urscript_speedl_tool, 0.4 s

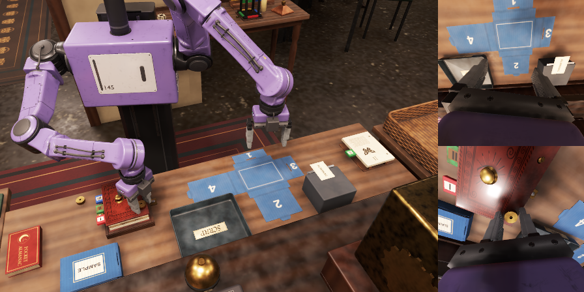R -232 794 581, 0 100 0, 56 0 83, 36. L 141 667 713, 0 100 0, 100 0 7, 94. Base. Camera 869, 0 69 72, 100 0 0

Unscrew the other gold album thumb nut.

speedl(in_tool([-0.001, 0.000, -0.001, 0.00, 0.00, -0.09]), a=5) # right
rq_move(254) # right
speedl(in_tool([0.000, 0.000, 0.000, 0.00, 0.00, 0.00]), a=5) # left
rq_move(0) # left
set_base([0.000, 0.000, 0.000])
